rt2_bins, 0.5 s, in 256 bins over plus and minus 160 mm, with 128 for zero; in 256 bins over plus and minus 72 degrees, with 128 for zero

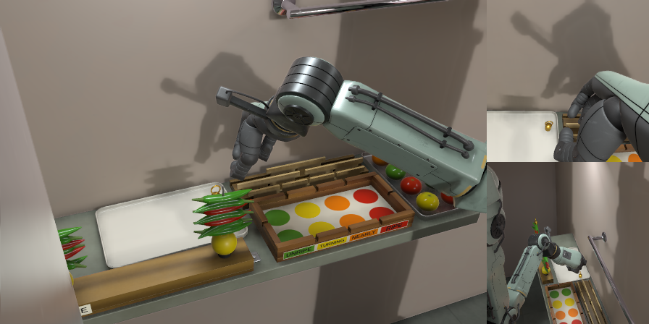R 544 40 803, 32 19 -93, 48 -88 -1, 10, tips 23 36 128, 23 77 131, 8 52 89, -13 48 80. Camera 167 623 1296, 43 -70 -57, -85 -53 1

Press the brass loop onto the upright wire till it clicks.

0 129 127 127 128 128 128 202 128 116 140 126 144 141 128 128 128 128 128 128
